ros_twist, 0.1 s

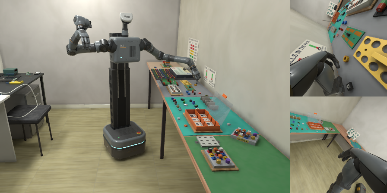R 352 -457 434, 0 0 -100, 100 0 0, 96, tips 17 -13 122, 29 106 123, 6 107 125, -18 107 121. L 373 703 38, 23 34 -91, -91 40 -8, 14, tips 17 -25 107, 26 -67 109, 6 -44 75, -13 -41 67. Base. Camera 2063 -863 644, -83 45 -34, 47 88 2

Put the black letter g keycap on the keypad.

right_twist: {linear: {x: 0.000, y: 0.000, z: 0.000}, angular: {x: 0.00, y: 0.00, z: 0.00}}
right_gripper: {position: 0.096}
right_thumb: {thumb_x: 0.000, thumb_y: 0.000, thumb_z: 0.000}
right_index: {index_x: 0.000, index_y: 0.000, index_z: 0.000}
right_middle: {middle_x: 0.000, middle_y: 0.000, middle_z: 0.000}
right_ring: {ring_x: 0.000, ring_y: 0.000, ring_z: 0.000}
left_twist: {linear: {x: -0.006, y: 0.009, z: -0.025}, angular: {x: 0.03, y: -0.02, z: -0.06}}
left_gripper: {position: 0.014}
left_thumb: {thumb_x: 0.000, thumb_y: 0.000, thumb_z: 0.000}
left_index: {index_x: 0.000, index_y: 0.000, index_z: 0.000}
left_middle: {middle_x: 0.000, middle_y: 0.000, middle_z: 0.000}
left_ring: {ring_x: 0.000, ring_y: 0.000, ring_z: 0.000}
cmd_vel: {linear: {x: 0.000, y: 0.000}, angular: {z: 0.00}}
